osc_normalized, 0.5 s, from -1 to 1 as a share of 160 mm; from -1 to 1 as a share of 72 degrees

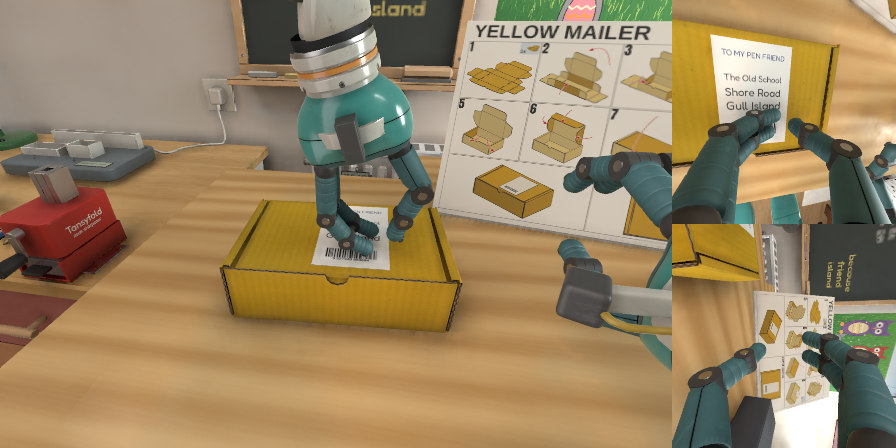R 415 -195 134, 98 -8 -17, 17 -1 98, 39, tips 0 -29 146, 12 28 147, -12 28 147. L 469 -44 89, 11 -28 -95, -10 -96 27, 11, tips 0 13 145, 12 -12 146, -12 -18 148. Base. Head 0 32. Camera 195 1 267, 85 0 -53, 0 -100 0

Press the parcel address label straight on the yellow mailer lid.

[0.000, 0.000, 0.000, 0.000, 0.000, 0.000, 0.37, 0.000, 0.000, 0.000, 0.000, 0.000, 0.000, 0.000, 0.000, 0.000, 0.391, -0.044, 0.008, 0.000, 0.000, 0.000, 0.81, 0.000, 0.000, 0.000, 0.000, 0.000, 0.000, 0.000, 0.024, -0.005, 0.000, 0.000, 0.000, 0.000, 0.000]
